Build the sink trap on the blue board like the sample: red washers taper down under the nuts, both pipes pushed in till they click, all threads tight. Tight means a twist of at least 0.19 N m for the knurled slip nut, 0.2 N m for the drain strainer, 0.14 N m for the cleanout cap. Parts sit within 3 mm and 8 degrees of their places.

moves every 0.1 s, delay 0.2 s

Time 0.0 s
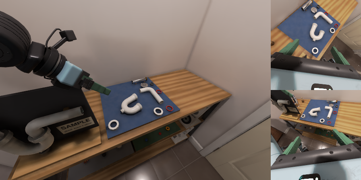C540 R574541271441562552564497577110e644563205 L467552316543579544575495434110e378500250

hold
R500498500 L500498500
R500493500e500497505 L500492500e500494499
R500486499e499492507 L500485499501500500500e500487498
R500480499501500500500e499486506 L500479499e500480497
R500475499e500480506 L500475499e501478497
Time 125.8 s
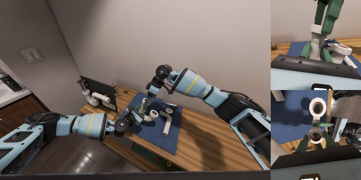C540 R518609347465593490467477408052e593570300 L513621350561514578575521437035e409587294

hold
R501498500500500500510
hold
R500499500
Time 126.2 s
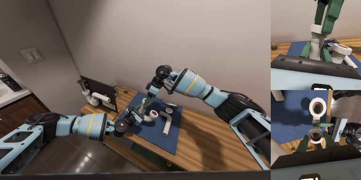C540 R518610347464593490467477408052e593570300 L513622350561514578575521437035e409587294

hold
hold
R500500500506485502500
R501499500514464504500
R501498500518453505500
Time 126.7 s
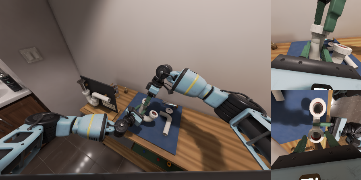C540 R518609347464593490469478407062e593570300 L513622350561515578575521437035e409587294

R500499500519450506500
R499500500520449506500
R500501500520449506500
R500500500520449506500
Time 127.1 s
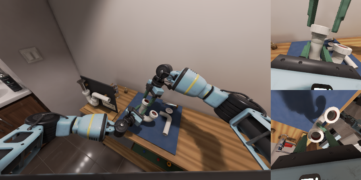C540 R518609347464593490538504408062e593570300 L513622350561515578575521437035e409587294

R500500500520450506500
R500500500520450506500
R500501500519449506500
R500501500520449506500
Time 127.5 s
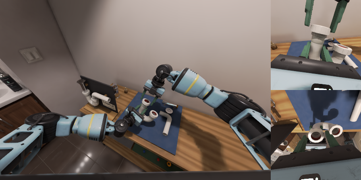C540 R518609347464593490588530464062e593570300 L513622350561515578575521437035e409587294

R500500500520449506500
R500500500520449506500
R499500500520450506500
R500501500520450506500
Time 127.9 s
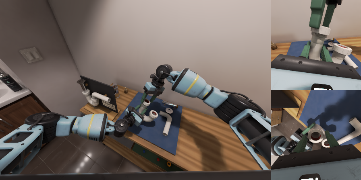C540 R518609347464593490582536544062e593570300 L513622350561515578575521437035e409587294

R500500500520449506500
R500500500519449506500
R500500500519449506500
R500500500520450506500
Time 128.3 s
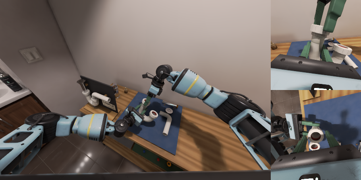C540 R518609347464593490523519595062e592570299 L513622350561515578575521437035e409587294

R500500500520450506500
R500500500520450506500
R500501500520450506500
R500501500520449506500
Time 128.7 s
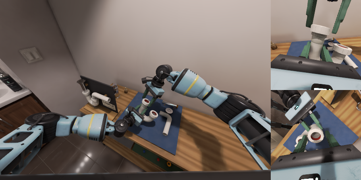C540 R518609347464593490458494591062e592571300 L513622350561515578575521437035e409587294

R499500500519449505500
R499500500519449505500
R500500500520449506500
R500500500520450506500
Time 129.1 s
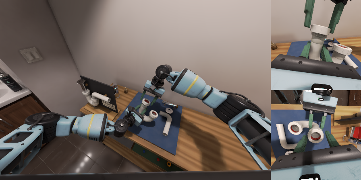C540 R518609347464593490410469531062e592571300 L513622350561515578575521437035e409587294

R500500500519451506500
R500500500514464504500
R500500500506485502500
hold
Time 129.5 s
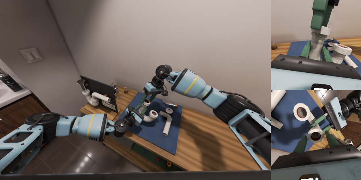C540 R518609347464593490423465446062e592571300 L513622350561515578575521437035e409587294

hold
R500500500500500500460
R500500500500500500460
R500500500500500500460
R500500500500500500490
